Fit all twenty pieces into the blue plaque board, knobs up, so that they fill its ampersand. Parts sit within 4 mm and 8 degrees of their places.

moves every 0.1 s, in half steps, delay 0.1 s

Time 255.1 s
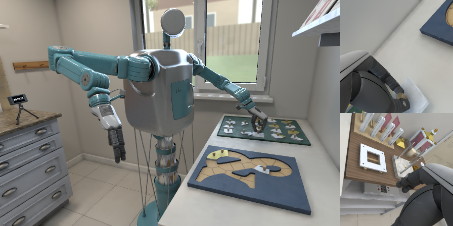C516 R456566386500600500549500413096t515488623i521606624m504606625e392499454 L622610513500600500416500555003t515467624i516442626m507455564e589551599

L460500429500536500500
L460500429500536502500e515504452
L460500429500538502500e517500452
L460500431500538500500
L460500431500538500500
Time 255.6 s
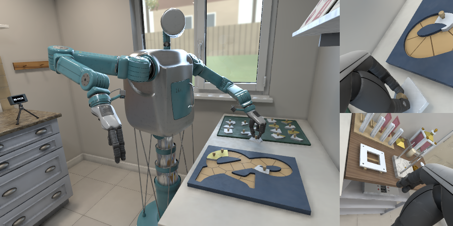C516 R456566386500600500549500413096t515488623i521606624m504606625e392499454 L611610494500600500441500580003t515467624i516442626m507455564e592554587

L460498429498536500500
L460498429498536500500
L462498429500538500500
L460500431500538500500
L460500431500536500500
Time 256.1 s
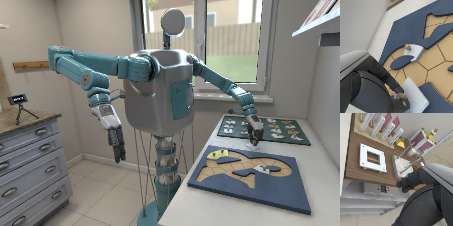C516 R456566386500600500549500413096t515488623i521606624m504606625e392499455 L600610475500600500472500596003t515467624i516442626m507455564e594554571

L460502431500536500500
L462506433498536500500
L466512439498532500500
L475518455500524500500e488494446
L481522471500516500500
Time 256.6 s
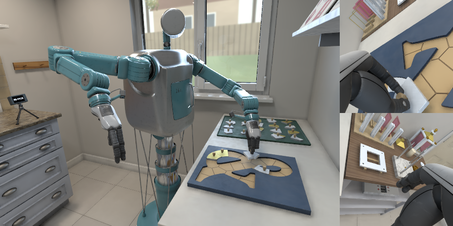C516 R456566386500600500549500413096t515488623i521606624m504606625e392499455 L590611457500600500505500600003t515467624i516442626m507455564e592553552

L492520484500508500500
L498516494
L500510500
hold
hold
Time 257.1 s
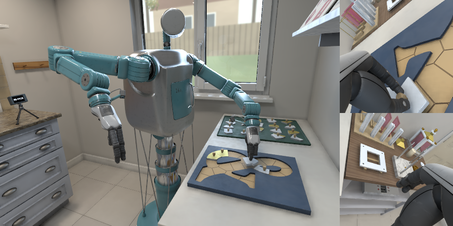C516 R456566386500600500549500413096t515488623i521606624m504606625e392499454 L588616453500600500512500599003t515467624i516442626m507455564e590554547

hold
L498504500500498500500
L498508498500496500500t502493498
L498510498
L500508500
L500508500
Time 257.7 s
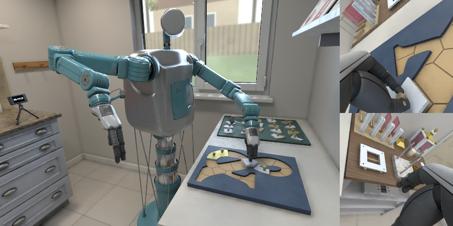C516 R456566386500600500549500413096t515488623i521606624m504606625e392499454 L587617453500600500511500599003t516466624i516442626m507455564e590555547

L500508500
L498510498
L500510498
L500508498
L500506498
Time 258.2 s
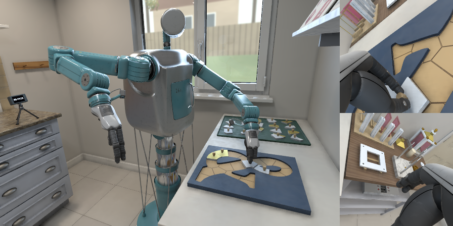C516 R456566386500600500549500413096t515488623i521606624m504606625e392499454 L587620453500600500511500599003t516466624i516442626m507455564e589556546

hold
L500502500
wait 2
Lt501497499i501504499
Lt500501500i500501500
Li500499500
Lt500501500i500498500
Lt500502500i500498500
L502498500t500503500i499497500
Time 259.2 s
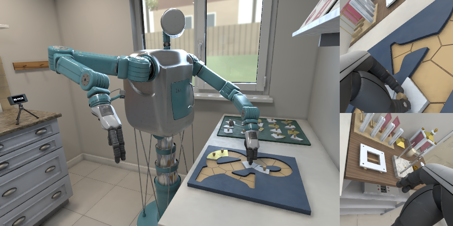C516 R456566386500600500549500413096t515488623i521606624m504606625e392499454 L587621452500600500511500599006t516468624i516441626m507455564e588556546

L502492500t500503500i499496500m500500501
L500484500t500501500m500501505
L500474502m500500504
L500468504t500499500i500499499m500501506
L502466516500496500500m500501505
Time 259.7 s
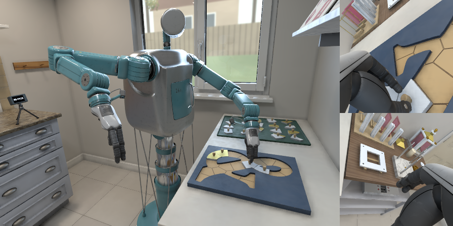C516 R456566386500600500549500413096t515488623i521606624m504606625e392499454 L587616453500600500511500599010t515471624i515436626m507456568e589555546

L505470536500490500500
L508480562500484500500m499500502
L510492584500478500500m499500502
L515498600500474500500
L515500606500474500500
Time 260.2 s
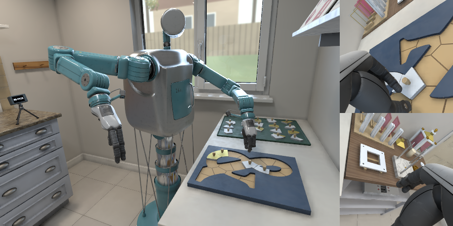C516 R456566386500600500549500413096t515488623i521606624m504606625e392499454 L589611468500600500497500600009t515470624i515436625m506457574e594554561

L515500608500474502500e499494606
L515502608500472502500e493486604
L515502608500472500500
L515500608502472500500
L515500608502472500500
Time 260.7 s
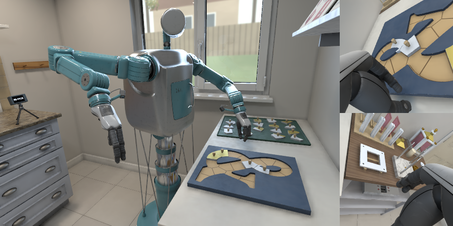C516 R456566386500600500549500413096t515488623i521606624m504606625e392499455 L594611497500600499471501596009t515470624i515436625m506457574e592552590

L515502608500472500500
L515502608500472500500
L515500608502472500500
L515500606502474500500
L515502608500474502500
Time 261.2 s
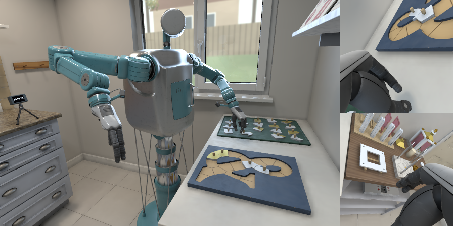C516 R456566386500600500549500413096t515488623i521606624m504606625e392499454 L598611526500600500447500585009t515470624i515436625m506457574e584542615

L517502608500472502500
L515500608500472500500
L515500608500472500500
L515500608502472500500
L515502608502472500500
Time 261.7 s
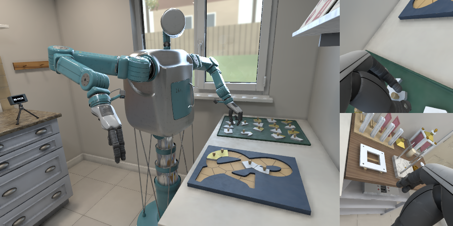C516 R456566386500600500549500413096t515488623i521606624m504606625e392499454 L602611556500600500427500569009t515470624i515436625m506457574e576522630

L515500608500472500500
L515500608500470500500
L517500608500470500500e472454513
L515504606500472500500e468468515
L515506604500472500500
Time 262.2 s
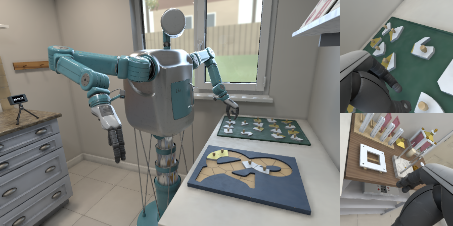C516 R456566386500600500549500413096t515488623i521606624m504606625e392499454 L606611585500600500412500547009t515470624i515436625m506457574e569504634

L513508592500476500500
L510508572500482500500
L507508546500488500500
L505506524500492500500
hold
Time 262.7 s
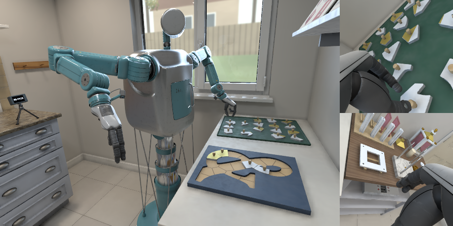C516 R456566386500600500549500413096t515488623i521606624m504606625e392499455 L609613604500600500405500531009t515470624i515436625m506457574e564501637

hold
hold
L500514500
L500528500
L500534500
L498532500
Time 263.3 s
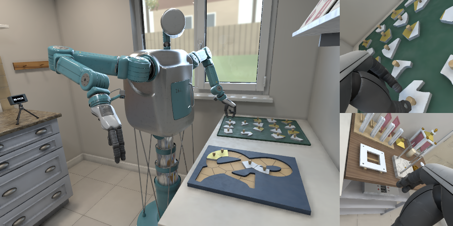C516 R456566386500600500549500413096t515488623i521606624m504606625e392499455 L609616604500600500405500531009t515470624i515436625m506457574e565504636

L500524500502500500500
L500518500t500497500i500502500
L500512500t499495500i500504500
hold
L500502500t500496500i500504500
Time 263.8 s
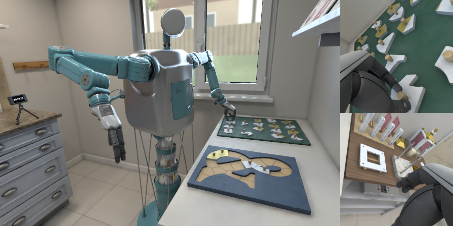C516 R456566386500600500549500413096t515488623i521606624m504606625e392499455 L609622604500600500405500531006t515468624i515438625m506457574e567509636

Lt500495500i500504500
Lt501497499i501503499
Lt501494498i501506498m500500497
hold
L500498500t501493498i501507498m500500497
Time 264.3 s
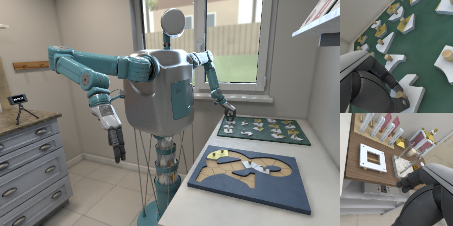C516 R456566386500600500549500413096t515488623i521606624m504606625e392499455 L609622604500600500405500531002t515465624i516440625m506457573e567509636

L500490500m500500497
L500480500m500500497
L500468496m500500497
L498458492500502500500
L495456474500508500500m500500497
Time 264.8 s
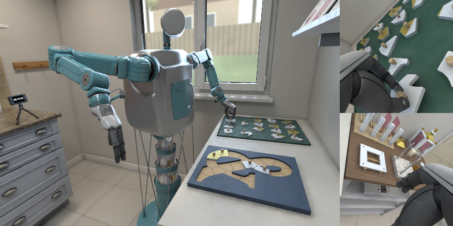C516 R456566386500600500549500413096t515488623i521606624m504606625e392499455 L609617604500600500405500531002t515465624i516441625m506456568e566506636

L493460454500512500500
L488474428500518502500
L485488408500524502500m500499498
L483496398498526500500
L483500394498526500500
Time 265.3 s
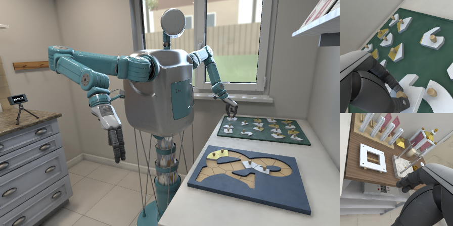C516 R456566386500600500549500413096t515488623i521606624m504606625e392499455 L606610586500600501411499545002t515465624i516441625m506456565e567501635

L483500394498528500500
L481500395500528500500
L483500394500528498500
L483500394500528500500
L483498394500528500500
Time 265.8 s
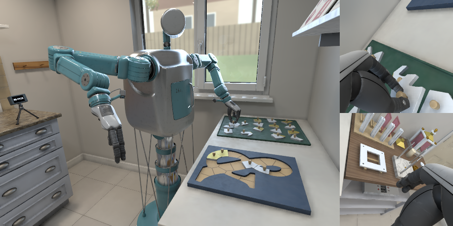C516 R456566386500600500549500413096t515488623i521606624m504606625e392499455 L601610558500600500425500566002t515465624i516441625m506455565e574515632

L481498395500528500500
L481500395500528500500
L483500394498528500500
L483500394498528498500
L483500394500526498500
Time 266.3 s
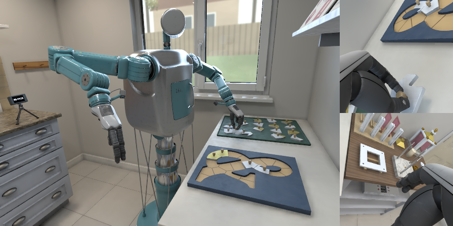C516 R456566386500600500549500413096t515488623i521606624m504606625e392499454 L596610529500600500445500583002t515465624i516441625m506455565e580537621

L483500394500526500500e534556417
L483500394500528500500
L483500394500528500500
L481498395498526500500
L481498395498526500500
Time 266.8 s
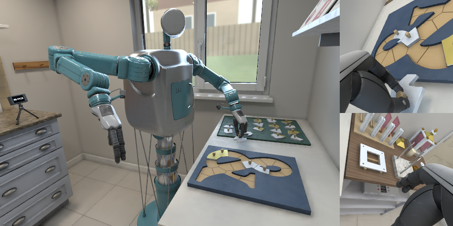C516 R456566386500600500549500413096t515488623i521606624m504606625e392499455 L591610501500600501468499595002t515465624i516441625m506455565e589553598

L481500397500528500500
L483506400500526500500
L485512408498522500500
L488520432498518500500
L493522456498512498500
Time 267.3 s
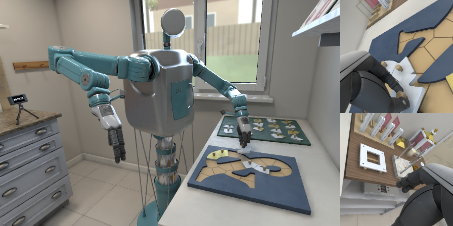C516 R456566386500600500549500413096t515488623i521606624m504606625e392499455 L587612474500600500490500600002t515465624i516440625m506455565e592558572

L497520478
L498516492500502500500
hold
L500502500
hold
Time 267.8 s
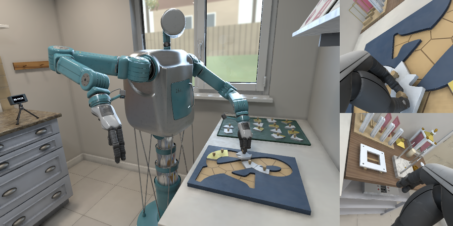C516 R456566386500600500549500413096t515488623i521606624m504606625e392499455 L586616470500600500495500600002t515465624i516441625m506455565e590559566

hold
L502504500500498500500
L502508500500496500500
L502510500
L500510500500498500500
L500510500
L500508500
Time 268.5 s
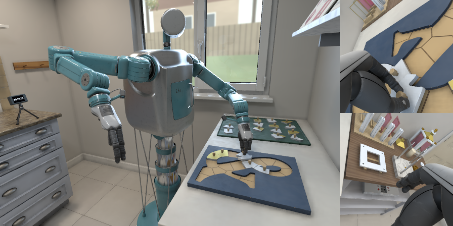C516 R456566386500600500549500413096t515488623i521606624m504606625e392499455 L586618470500600500493500600002t515465624i516441625m506455565e590560565

L500508500
L498510500
L498510500
L500508500
Le504494500
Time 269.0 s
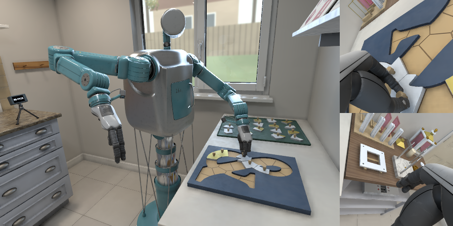C516 R456566386500600500549500413096t515488623i521606624m504606625e392499455 L586620470500600500492500600002t515465624i516441625m506455565e589561565

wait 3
Lt500496499i500503499
Lt500501500i500501500
Li500499500
L500500500t500502500i500498500
L500492500t500502500i500498500
L500484500t500502500i500497500
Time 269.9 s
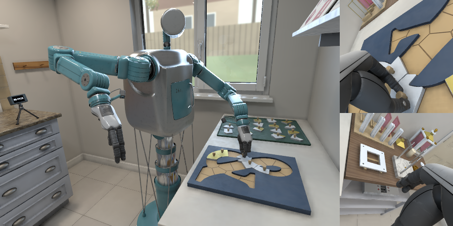C516 R456566386500600500549500413096t515488623i521606624m504606625e392499454 L586621470500600500492500600005t515467625i516439625m506455565e589561565

L500474500t500503500i499498500m500500502
L502466504m500501505
L510466516500494500500m500500504
L519470531500488500500m500501506
L530480557500480500500m500500505
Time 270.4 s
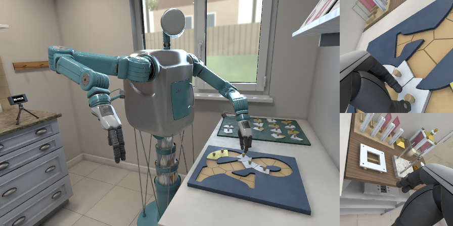C516 R456566386500600500549500413096t515488623i521606624m504606625e392499455 L587614471500600500491500600009t515470625i515436625m506456568e591558567

L542490577500472500500m500501504
L551496591500468502500m500500502
L553500597500466502500
L555502598500466500500
L555502598500466500500
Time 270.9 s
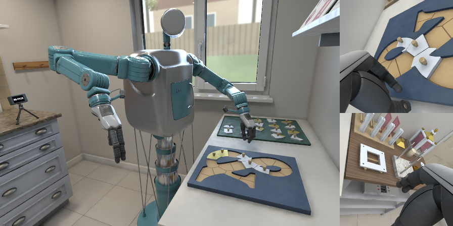C516 R456566386500600500549500413096t515488623i521606624m504606625e392499455 L598611492499600500466500594009t515470624i515436625m506457573e591556587

L555500598500466500500m500500501e486464576
L555500598502464500500e486460572
L555500598502464500500
L555502598500466500500
L555500596500466500500
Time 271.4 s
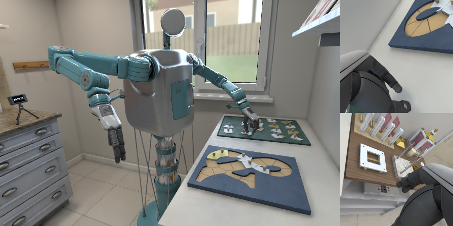C516 R456566386500600500549500413096t515488623i521606624m504606625e392499454 L613611519499600500437500578009t515470624i515436625m506457574e587547608

L555500598502464500500
L555500598502464500500
L555500598500466498500
L555500598500466498500
L555500598500466500500
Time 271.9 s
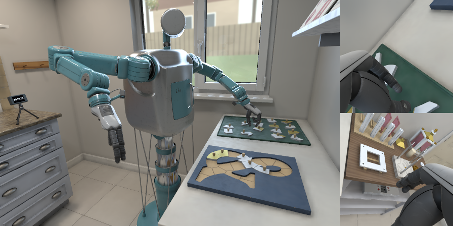C516 R456566386500600500549500413096t515488623i521606624m504606625e392499454 L628611545500600500416500554009t515470624i515436625m506457574e581535621

L553500597500464500500
L555500596502464500500
L555502598502466500500
L555500598500466500500
L553500599500464500500
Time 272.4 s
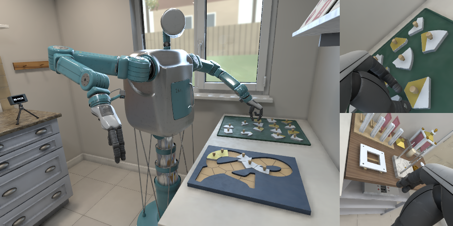C516 R456566386500600500549500413096t515488623i521606624m504606625e392499454 L643611572500600500403500524009t515470624i515436625m506457574e578527627

L553500599500464500500
L555502598502466500500
L553504595502468498500
L546508581500470498500
L536510565500476500500
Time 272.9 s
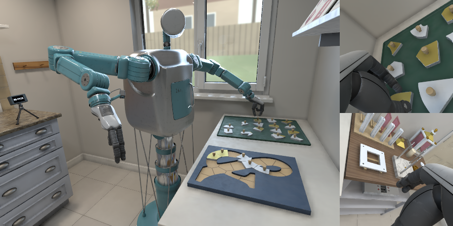C516 R456566386500600500549500413096t515488623i521606624m504606625e392499454 L657611599500600500400500491009t515470624i515436625m506457574e578526627

L523508541502486500500
L513506522502492500500
hold
hold
hold
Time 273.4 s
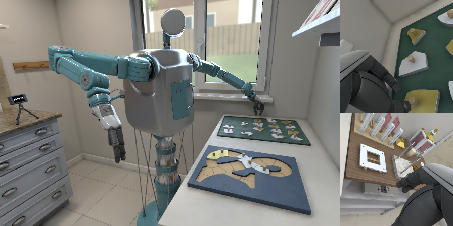C516 R456566386500600500549500413096t515488623i521606624m504606625e392499454 L663613609499600500402499478009t515470624i515436625m506457574e579529625

L502512500
L502526500500500498500e506512492
L500532500
L500530500
L500526500
